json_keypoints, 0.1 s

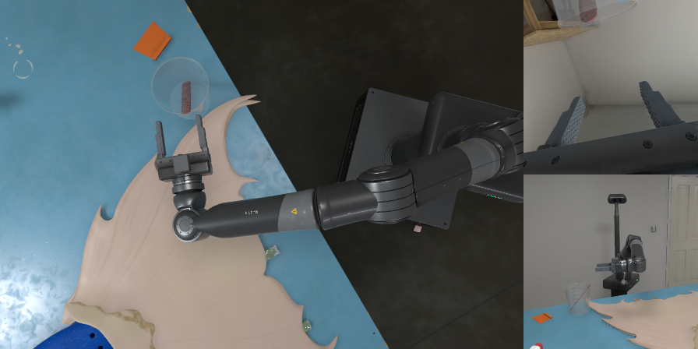R 215 -761 254, -91 -41 -5, 41 -91 0, 78. Camera 332 -535 1145, -6 -2 -100, -26 97 -1
{"arm": {"points": [324.3, -711.4, 260.3, 195.0, -716.0, 254.2, 235.0, -805.0, 254.2]}}

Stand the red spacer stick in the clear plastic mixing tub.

{"arm": {"points": [336.5, -706.4, 268.8, 207.2, -710.8, 262.9, 247.0, -799.9, 262.8]}}
